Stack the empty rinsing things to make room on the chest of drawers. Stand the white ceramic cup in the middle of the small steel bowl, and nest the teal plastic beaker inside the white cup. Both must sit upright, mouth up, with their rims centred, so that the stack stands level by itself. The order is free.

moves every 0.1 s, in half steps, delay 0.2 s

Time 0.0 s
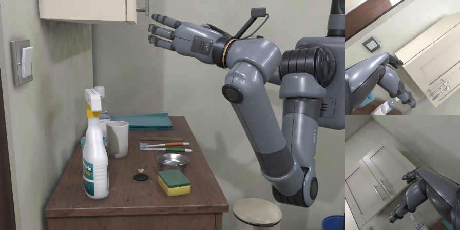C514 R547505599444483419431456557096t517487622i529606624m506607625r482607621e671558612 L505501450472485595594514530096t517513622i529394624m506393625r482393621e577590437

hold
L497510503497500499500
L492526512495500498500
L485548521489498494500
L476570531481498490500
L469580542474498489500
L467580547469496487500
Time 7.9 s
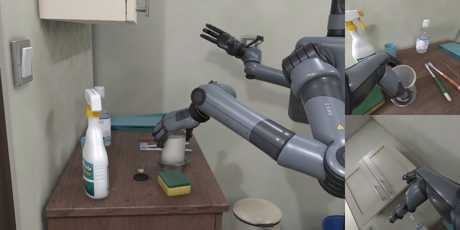C514 R547505599444483419431456557096t517487622i529606624m506607625r482607621e671558612 L504582494495583555600501507066t517494624i527413625m506411624r484416621e588565404

L500502500
hold
Lt502482499i499511500m500507500
Lt501494500i500504500m500502500
L500500500t500501500i500499500m500499500r500499500
Lt500501500i500499500m500499500r500498500
Lt500501500i500498500m500498500r500497500
Lt500502500i500498500m500497500r500497500
Lt500505500i501494500m500494500r499493500
Lt500511500i501489500m500490500r499487500
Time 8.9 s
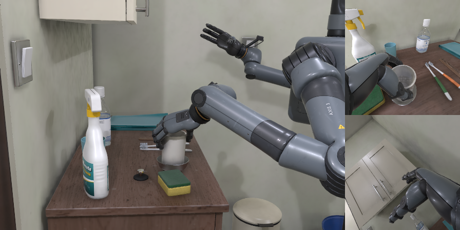C514 R547505599444483419431456557096t517487622i529606624m506607625r482607621e671558612 L504582494495583555600501507071t517497624i528410624m506408624r484413621e588565404

L500496500t500512499i501488500m500489500r499485500
L500480500m500493500r499489500
L496462501e477504503
L482444503e450506505
L465436505497502499500e422498505
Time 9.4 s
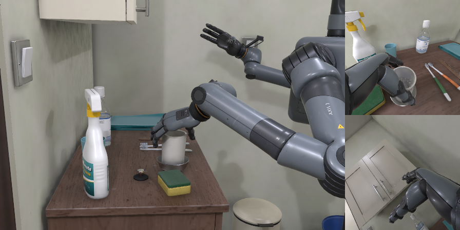C514 R547505599444483419431456557096t517487622i529606624m506607625r482607621e671558612 L504578494495583555600501507096t517510623i529396624m506396625r482396621e586565404

L452454508486506503500e404482502
L448478510473512508500e401470500
L452490508468514511500
L461492509468514511500
L465496510468514511500
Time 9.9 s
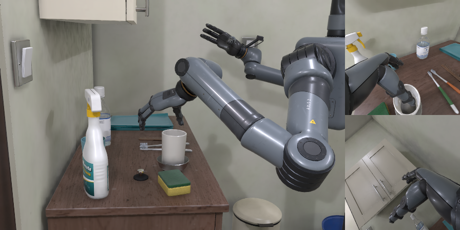C514 R547505599444483419431456557096t517487622i529606624m506607625r482607621e671558612 L492568496495591541600506499096t517510623i529396624m506396625r482396621e562560405

L467498509468514511500
L468498506470514510500
L471500507470514510500
L473500508468514511500
L473500508468514511500e455456516
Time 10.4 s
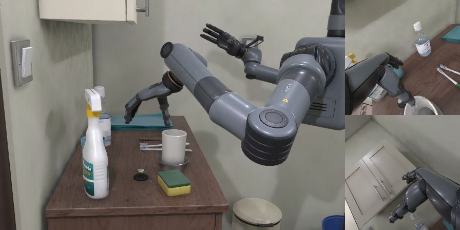C514 R547505599444483419431456557096t517487622i529606624m506607625r482607621e671558612 L483567497490599514598512483096t517510623i529396624m506396625r482396621e546547406

L472500507468514511500
L473502508468514511500
L473502508470514510500
L472502507470514510500
L472502507470516510500
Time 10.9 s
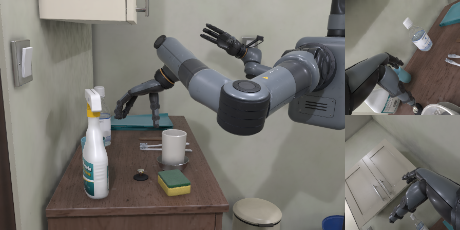C514 R547505599444483419431456557096t517487622i529606624m506607625r482607621e671558612 L475568498481597486593513466096t517510623i529396624m506396625r482396621e534534412

L472502507468516511500
L471502507468514511500
L469502508470514510500
L469504508470514510500
L466504507468514511500
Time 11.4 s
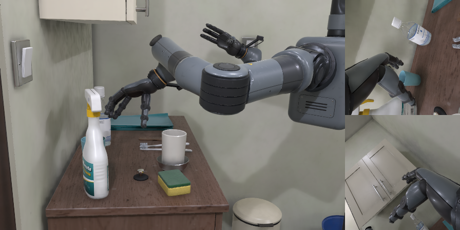C514 R547505599444483419431456557096t517487622i529606624m506607625r482607621e671558612 L467568499469587461586509450096t517510623i529396624m506396625r482396621e526529419

L462506508468516511500e478498530
L458506508470514510500e478486526
L460506507480510508500e482482524
L464506506491506504500e488486518
L477506503e494488511
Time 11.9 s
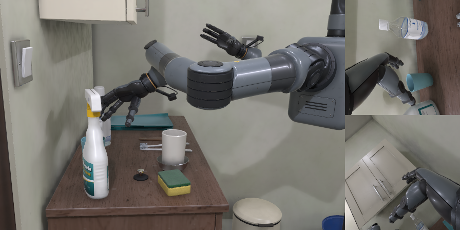C514 R547505599444483419431456557096t517487622i529606624m506607625r482607621e671558612 L456569501457570444579501439096t517510623i529396624m506396625r482396621e520528427

L489504500500500500500e497492503
Le498490501
hold
hold
hold
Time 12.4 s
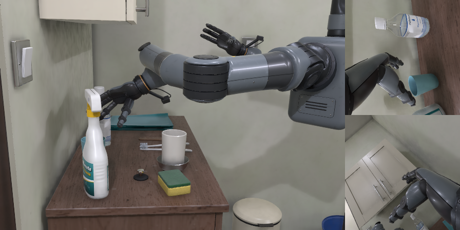C514 R547505599444483419431456557096t517487622i529606624m506607625r482607621e671558612 L453570501456570443579500438096t517510623i529396624m506396625r482396621e519525428

L494508491
L487520484e503486492
L479534474e505484491
L474542467
L476546467
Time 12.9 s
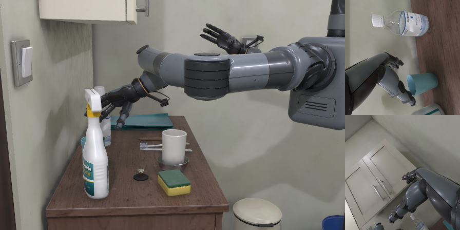C514 R547504599444483419431456557096t517487622i529606624m506607625r482607621e671558612 L450574498456569443579500438096t517510623i529396624m506396625r482396621e520523427

L477540470
L482530477
L490520485
L495510493
L499504498
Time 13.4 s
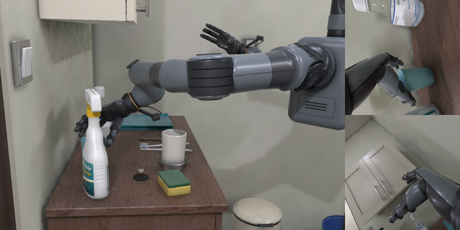C514 R547505599444483419431456557096t517487622i529606624m506607625r482607621e671558612 L445583491456570443579500439096t517510623i529396624m506396625r482396621e521524425

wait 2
Lt500499500i500498499m500506501
Lt501494501i500503501
Lt501489503i499506502m500506501
Lt501487502m500506500
Li499506501m500506500
